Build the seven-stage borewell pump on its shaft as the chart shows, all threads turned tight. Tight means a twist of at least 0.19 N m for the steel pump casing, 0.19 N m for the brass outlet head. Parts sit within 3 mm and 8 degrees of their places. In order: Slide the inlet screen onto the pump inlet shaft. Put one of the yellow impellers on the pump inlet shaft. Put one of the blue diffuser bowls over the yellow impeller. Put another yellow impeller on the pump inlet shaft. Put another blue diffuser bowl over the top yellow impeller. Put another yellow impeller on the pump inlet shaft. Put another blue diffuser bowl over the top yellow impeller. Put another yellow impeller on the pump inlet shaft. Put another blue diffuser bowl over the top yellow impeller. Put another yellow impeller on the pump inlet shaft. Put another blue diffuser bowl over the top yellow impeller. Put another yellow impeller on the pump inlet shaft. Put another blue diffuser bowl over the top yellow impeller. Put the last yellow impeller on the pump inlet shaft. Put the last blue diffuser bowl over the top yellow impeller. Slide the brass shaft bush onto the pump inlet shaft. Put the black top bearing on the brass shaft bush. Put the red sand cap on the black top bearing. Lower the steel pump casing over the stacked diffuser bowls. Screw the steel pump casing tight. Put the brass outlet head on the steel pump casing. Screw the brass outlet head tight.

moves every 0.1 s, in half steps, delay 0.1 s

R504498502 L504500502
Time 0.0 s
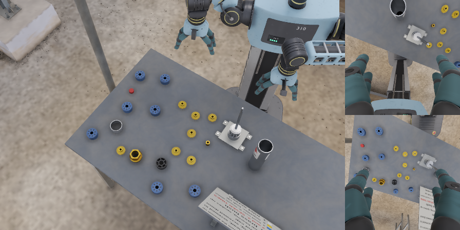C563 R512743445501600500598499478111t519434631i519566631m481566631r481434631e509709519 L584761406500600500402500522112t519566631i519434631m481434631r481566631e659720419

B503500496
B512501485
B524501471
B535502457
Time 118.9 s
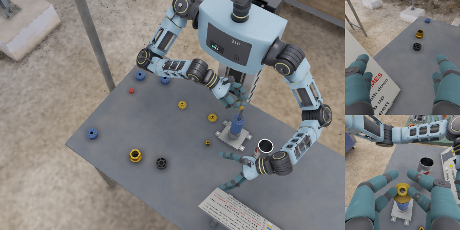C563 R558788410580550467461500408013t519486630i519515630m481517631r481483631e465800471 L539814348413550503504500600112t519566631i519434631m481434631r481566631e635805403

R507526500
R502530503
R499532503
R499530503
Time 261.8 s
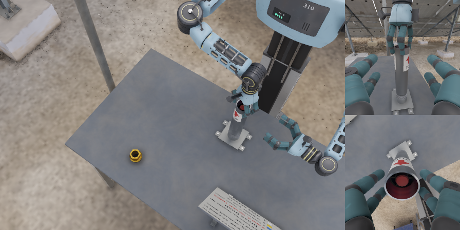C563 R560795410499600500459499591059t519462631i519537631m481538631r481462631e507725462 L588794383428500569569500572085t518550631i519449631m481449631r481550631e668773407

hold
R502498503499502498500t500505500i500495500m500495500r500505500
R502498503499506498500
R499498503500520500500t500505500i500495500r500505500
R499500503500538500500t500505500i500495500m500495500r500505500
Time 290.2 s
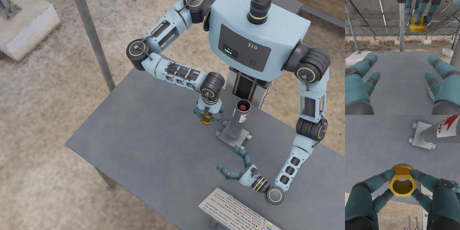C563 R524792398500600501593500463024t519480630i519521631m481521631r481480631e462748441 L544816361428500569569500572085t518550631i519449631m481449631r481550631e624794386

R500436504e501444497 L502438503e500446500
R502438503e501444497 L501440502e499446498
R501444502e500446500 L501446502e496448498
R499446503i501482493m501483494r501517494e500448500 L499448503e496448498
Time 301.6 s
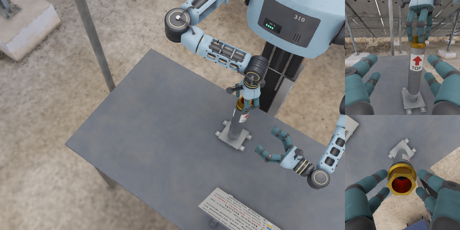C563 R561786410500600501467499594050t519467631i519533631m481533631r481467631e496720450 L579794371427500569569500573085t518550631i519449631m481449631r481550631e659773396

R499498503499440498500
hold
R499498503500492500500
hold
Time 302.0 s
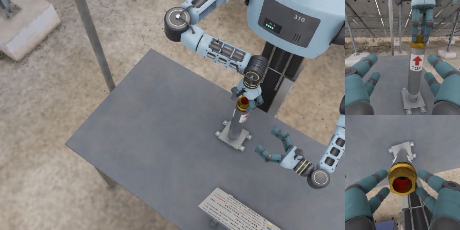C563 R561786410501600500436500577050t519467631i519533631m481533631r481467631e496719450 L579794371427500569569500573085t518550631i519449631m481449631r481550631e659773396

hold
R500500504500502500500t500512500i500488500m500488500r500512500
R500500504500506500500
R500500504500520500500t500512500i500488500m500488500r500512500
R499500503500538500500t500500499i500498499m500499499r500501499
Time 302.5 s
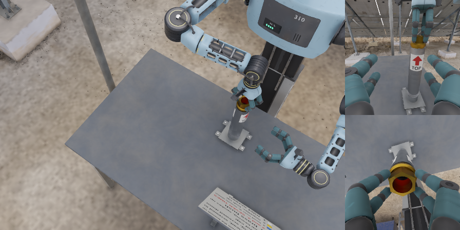C563 R561786410500600500437500578036t519474631i519527631m481526631r481474631e496719450 L579794371427500569569500573085t518550631i519449631m481449631r481550631e659773396

R500500504500572500500t500501499i500493498m500497499r500503499e500502500
R500500504500604500500t500503498i500490497m500495498r500506498
R499500503500626500500i500491497
R499500503500636500500t499506498i500491497m500494498r500508497
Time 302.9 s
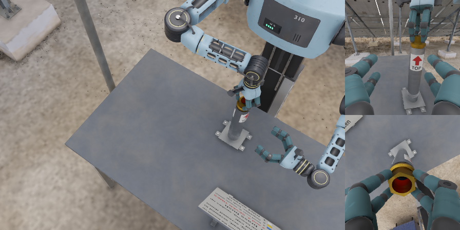C563 R561786410500600500470500595034t519475631i519525631m481521630r481476630e496720450 L579794371427500569569500573085t518550631i519449631m481449631r481550631e659773396

R499498503500638500500t499506498i500490497m500495498r500509497
R498498504500638500500t499507498i500488496m500494498r500511497
R499498506500638500500r500510497
R499498506500638500500t500511498i500484496m500491498r500514497e499516506
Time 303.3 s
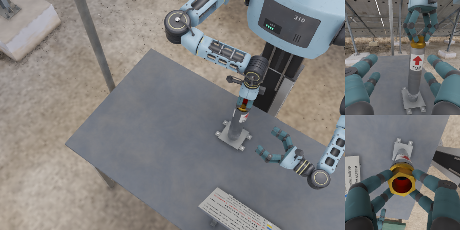C563 R561786409500600500548500588032t519476630i519524630m481518629r481478630e496723450 L579794371427500569569500573085t518550631i519449631m481449631r481550631e659773396

R498498508500638500500
R498498508500638500500t500510498r500513496
R501498509500638500500
R501500509500638500500e502518503
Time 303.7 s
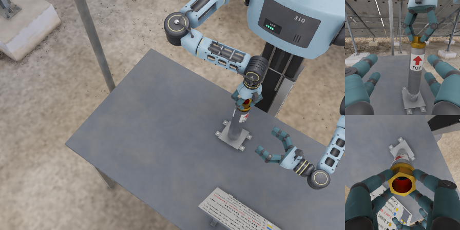C563 R561786409500600500597500524031t519477630i519524631m481518629r481478631e496726451 L579794371427500569569500573085t518550631i519449631m481449631r481550631e659773396

R501500509500638500500e502518503
R502500511500638500500e502518503
R504500510500638500500
R504498510500638500500
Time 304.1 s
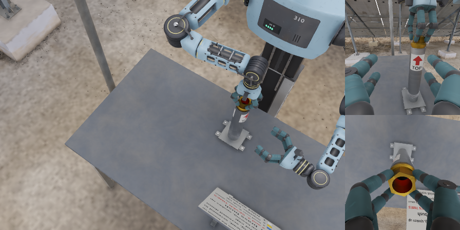C563 R560786409500600500583500444031t519477630i519524631m481518630r481479630e497730452 L579794371427500569569500573085t518550631i519449631m481449631r481550631e659773396

R505498508500638500500
R505500508499638498500
R507500507499638498500i500483495m500490496
R506500506499638498500e507526507
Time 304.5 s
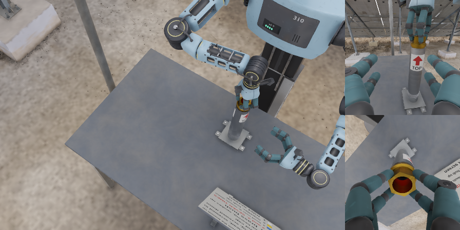C563 R560786409499600500525500403031t519478630i519525631m481518630r481479630e498734453 L579794371427500569569500573085t518550631i519449631m481449631r481550631e659773396

R506498506500638500500e509526506
R505498504500638500500e510526505
R507500503500638500500
R507498503500638500500
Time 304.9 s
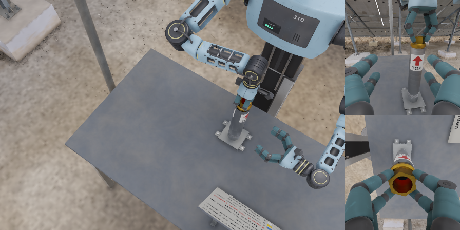C563 R560786410499600500437500422031t519478630i519525631m481518629r481479630e499739454 L579794371427500569569500573085t518550631i519449631m481449631r481550631e659773396

R504498502499638498500
R504500502499634498500e513530509
R503500501500618500500
R503498501500596500500
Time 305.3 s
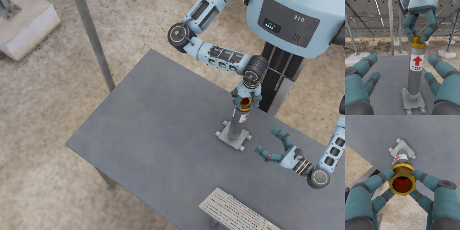C563 R560786410500600500400500493031t519478630i519525631m481518629r481479630e501745456 L579794371427500569569500573085t518550631i519449631m481449631r481550631e659773396

R501498502500560500500
hold
Rt499507499i500485496m500493498r500509498
R501498502500502500500t499505499i500488497m500496499r500506499
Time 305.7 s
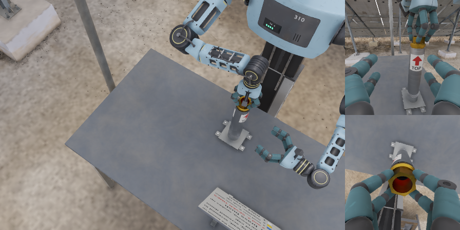C563 R561786410500600500407500536031t519478630i519525631m481518629r481479630e502748457 L579794371427500569569500573085t518550631i519449631m481449631r481550631e659773396

hold
Ri500487496
Rt500504499i500490498m500496499r500505499
R501500502500498500500t500501499i500497499m500499499r500502499
R501500502500494500500t500499500i500501500m500501500r500499500
R500500500500480500500t500497500i500503500m500503500r500497500
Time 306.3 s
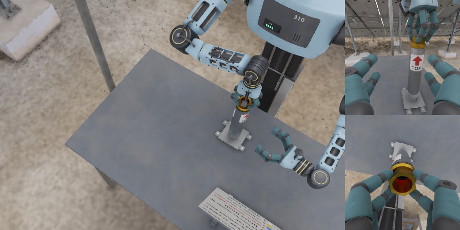C563 R561786410500600500407500536032t519477631i519525631m481518630r481478631e503748457 L579794371427500569569500573085t518550631i519449631m481449631r481550631e659773396

R500500500500462500500t500495500i500505500m500505500r500495500
R500500500500428500500t499490500i500509500m500514501r500489500
R501500502500396500500t499489500m500515501r500488500e486470492
R499498503500374500500t499494501i500503500m500515501r500492501
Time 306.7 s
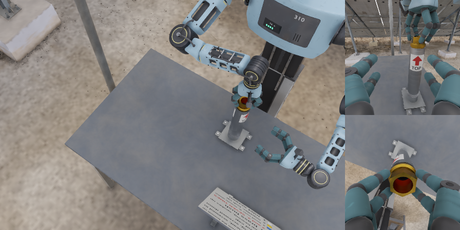C563 R561786410500600501400500508046t519470631i519532631m481527630r481472631e502747456 L579794371427500569569500573085t518550631i519449631m481449631r481550631e659773396

R499498503500366500500t500499501m500507501r500497501
R499498503500364500500t500502500m500501500
R499500503500364500500m500497500r500501500
R499500503500362500500
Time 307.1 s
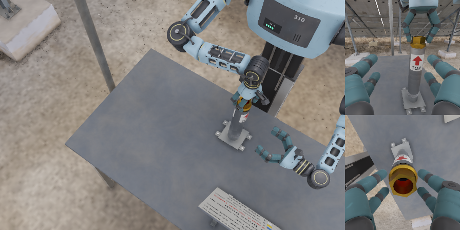C563 R561786410499600500424500435051t519467631i519534631m481536631r481466631e500741454 L579794371427500569569500573085t518550631i519449631m481449631r481550631e659773396

R499500503502362499500e489468493
R499498503502362499500
R499498503500364500500
R500498504500364500500
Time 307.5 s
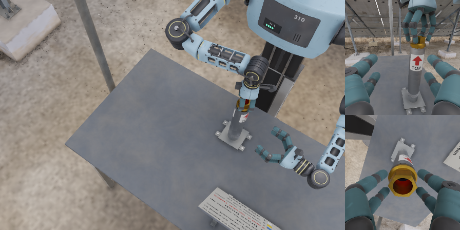C563 R561786410499600500497500400050t519467631i519534631m481533631r481467631e498736453 L579794371427500569569500573085t518550631i519449631m481449631r481550631e659773396

R500498504500364500500
R499498503500364500500
R499500503500362500500e496472493
R499500503500362500500
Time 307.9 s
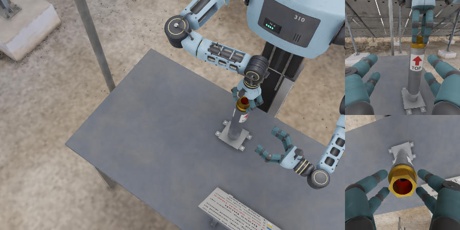C563 R561786410500600500571500429050t519467631i519534631m481533631r481467631e497732452 L579794371427500569569500573085t518550631i519449631m481449631r481550631e659773396

R501500502500362500500
R501498502500364500500
R499498503500364500500
R499498503500364500500
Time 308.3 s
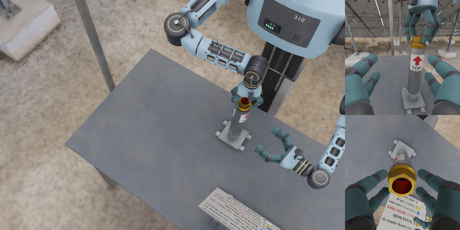C563 R561786409500600499600500504050t519467631i519534631m481533631r481467631e496727451 L579794371427500569569500573085t518550631i519449631m481449631r481550631e659773396

R499500503500362500500
R499500503500362500500e502474492
R499500503500362500500
R499498503498364501500
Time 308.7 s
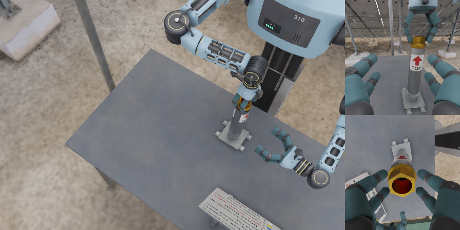C563 R561786410500600500565500576050t519467631i519534631m481533631r481467631e496724451 L579794371427500569569500573085t518550631i519449631m481449631r481550631e659773396

R501498502498364501500
R500498504500364500500
R500498504500366500500
R499498503500382500500
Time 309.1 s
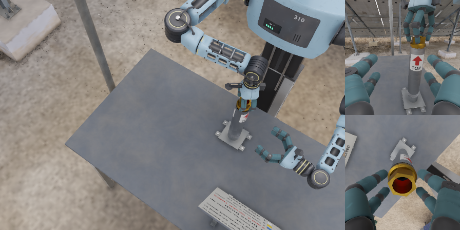C563 R561786410500600500489500599050t519467631i519534631m481533631r481467631e496721450 L579794371427500569569500573085t518550631i519449631m481449631r481550631e659773396

R499500503500404500500
R499500503500440500500
hold
hold
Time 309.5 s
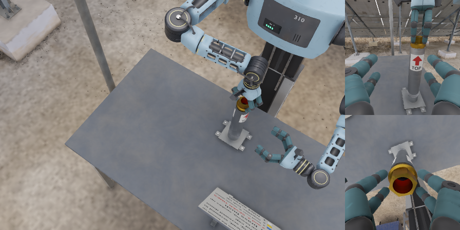C563 R561786409500600501441500580050t519467631i519534631m481533631r481467631e496719449 L579794371427500569569500573085t518550631i519449631m481449631r481550631e659773396

hold
hold
R499500503500502500500t500512500i500488500m500488500r500512500
R499500503500506500500
R499500503500518500500t500512500i500488500m500488500r500512500
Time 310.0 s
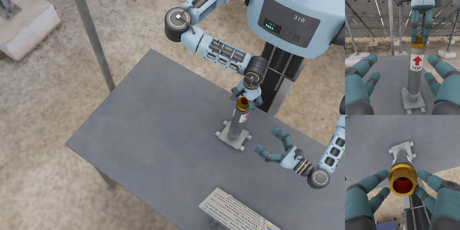C563 R561786409500600501440500580041t519472631i519530631m481529631r481471631e496719449 L579794371427500569569500573085t518550631i519449631m481449631r481550631e659773396

R499500503500538500500t500502500i500495499m500495499r500505499
R499500503500572500500t500505498i500492497m500492497r500508497e502500499
R500500504498604501500t500509497i500487495m500486495r500512495
R500500504498626501500t500510496i500486495m500485495r500513495
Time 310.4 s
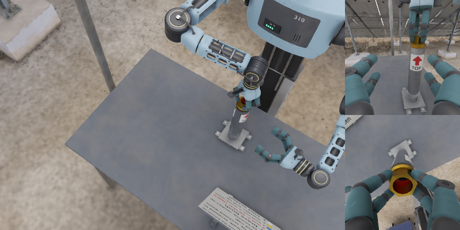C563 R561786409500600501464500593028t519477631i519522631m481523631r481480630e496720449 L579794371427500569569500573085t518550631i519449631m481449631r481550631e659773396

R500498504500634500500i500488496
R499498503500636500500t500509497r500511496
R500498504500638500500
R500498504500638500500
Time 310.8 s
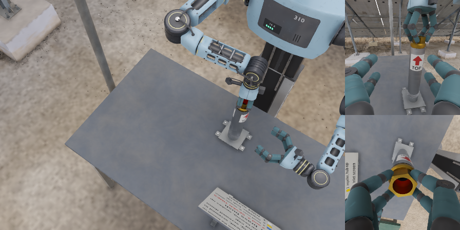C563 R560786409500600500541500591027t519478630i519521630m481522630r481481630e496722450 L579794371427500569569500573085t518550631i519449631m481449631r481550631e659773396

R500498504500638500500
R500498504500636500500e500516504
R502498503500636500500
R502498503500636500500
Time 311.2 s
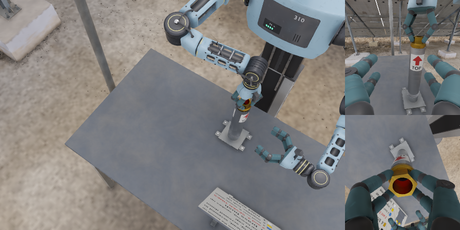C563 R560786409500600500595500532027t519478630i519521630m481522630r481480630e496726451 L579794371427500569569500573085t518550631i519449631m481449631r481550631e659773396

R502498503500636500500
R502498503500636500500
R502498503500638500500e502518503
R502498503500638500500
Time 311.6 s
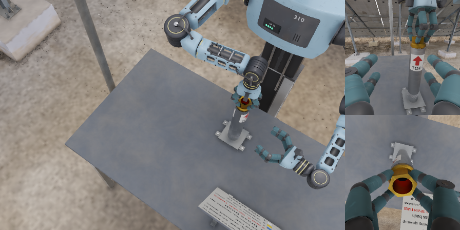C563 R560786409500600500588500453027t519478630i519521630m481522630r481480630e497729452 L579794371427500569569500573085t518550631i519449631m481449631r481550631e659773396

R502498503500638500500
R502498503500636500500
R502498503500636500500
R502498503498636501500
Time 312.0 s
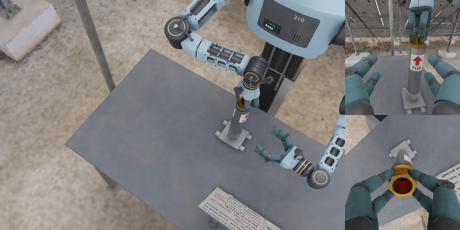C563 R560786409500600500525500403026t519478630i519521630m481522630r481480630e497733452 L579794371427500569569500573085t518550631i519449631m481449631r481550631e659773396

R502498503498636501500e506522506
R502498503500636500500
R502498503500638500500
R501498502500638500500
